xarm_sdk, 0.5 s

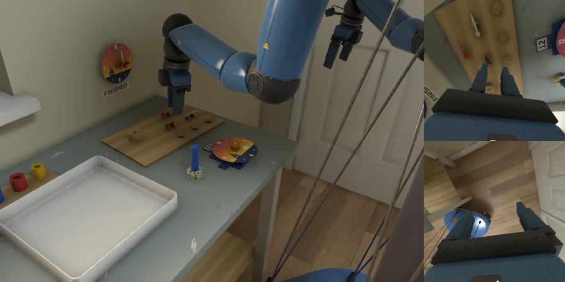R 546 -240 147, 16 5 -99, 43 -90 3, 94. L 472 341 93, 14 3 -99, -99 -6 -14, 31. Base. Camera -411 560 544, 80 -30 -53, -34 -94 2
right.set_servo_cartesian([545.7, -239.6, 147.3, 178.5, -9.7, 25.5])
right.set_gripper_position(850)
left.set_servo_cartesian([472.4, 341.0, 92.8, -171.9, 1.4, -86.4])
left.set_gripper_position(279)
base.move(0.0, 0.0, 0.0)

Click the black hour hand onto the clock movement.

left.set_servo_cartesian([496.9, 359.7, 67.3, -179.5, 0.0, -60.0])
base.move(-0.1, 0.1, 0.0)
